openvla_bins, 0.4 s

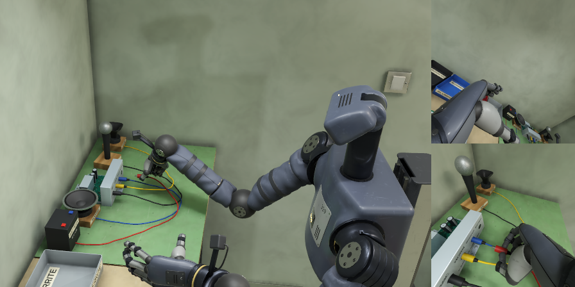R -255 124 1844, -50 80 33, 12 -31 94, 2, tips 18 34 106, 19 58 108, 6 45 63, -10 42 56, -22 41 51. L -129 213 1135, -31 -35 88, 95 -12 29, 96, tips 15 12 123, 21 -106 124, 4 -106 125, -13 -107 122, -28 -104 102. Base. Camera 1128, 5 -85 -52

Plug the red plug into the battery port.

114 125 167 121 127 128 0 128 132 126 128 126 127 128 128 128 128 128 128 128 128 128 128 128 128 128 128 128 255 128 128 128 128 128 128 128 128 128 128 128 128 128 128 128 128 128 128
